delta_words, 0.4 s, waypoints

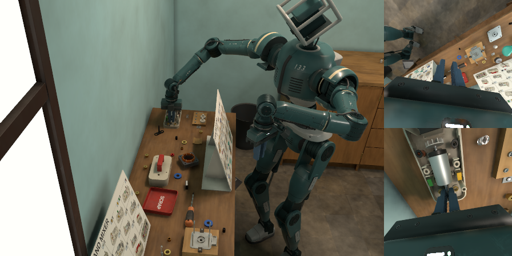R -90 1239 1888, 0 100 -5, 100 0 -6, 7. L 257 904 1155, 0 100 0, -76 0 -65, 16. Base. Camera 1275, 1 56 83, 100 -2 0

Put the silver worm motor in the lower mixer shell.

R right 1 up 1 away 2 tipaway 0 close 7 L right 0 B500500500
